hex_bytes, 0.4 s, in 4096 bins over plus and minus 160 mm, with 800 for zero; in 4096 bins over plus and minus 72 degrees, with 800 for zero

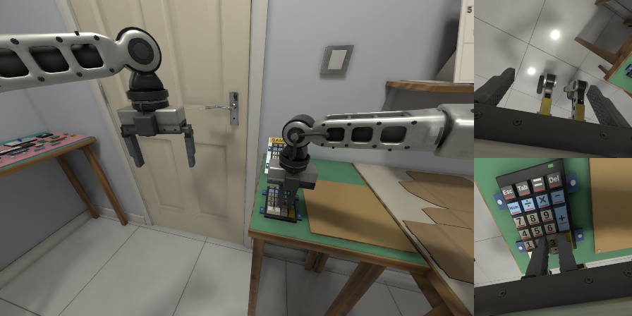R 135 322 328, 0 100 0, 97 0 -24, 15. L -165 182 316, 0 100 0, 100 0 0, 110. Base. Camera 354, 0 48 88, 100 0 0

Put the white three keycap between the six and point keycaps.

80080B80B800800800C52800800800800800800000800800800
